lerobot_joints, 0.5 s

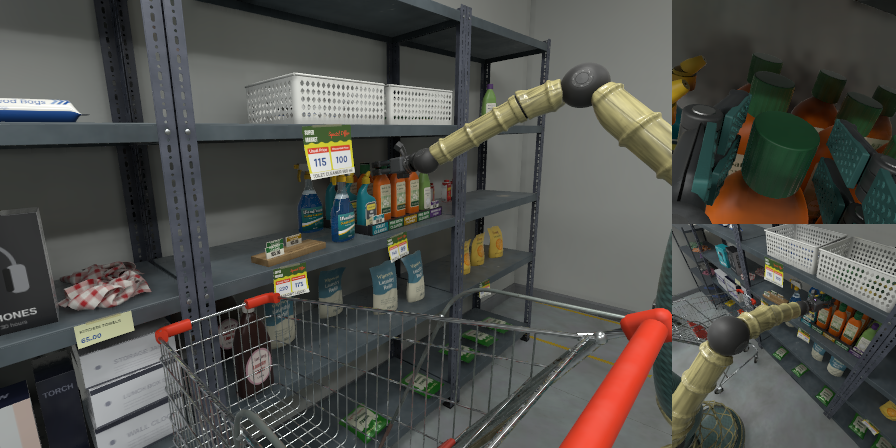R joints 138 6 17 80 -143 -31 134, 1090 -174 611, 98 -13 -14, -14 -99 0, 57. Torso joints 518. Base. Camera 90 964 709, 73 -65 -21, -67 -74 -4
{"j1.pos": 138.4, "j2.pos": 5.7, "j3.pos": 16.5, "j4.pos": 79.8, "j5.pos": -143.4, "j6.pos": -31.3, "j7.pos": 134.1, "grip.pos": 51, "t1.pos": 518.1, "forward.pos": 0.0, "left.pos": 0.0, "turn_left.pos": 0.0}

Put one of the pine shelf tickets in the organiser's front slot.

{"j1.pos": 150.6, "j2.pos": 7.9, "j3.pos": 17.4, "j4.pos": 101.9, "j5.pos": -144.1, "j6.pos": -42.7, "j7.pos": 138.6, "grip.pos": 51, "t1.pos": 518.5, "forward.pos": 0.1, "left.pos": 0.0, "turn_left.pos": 0.0}
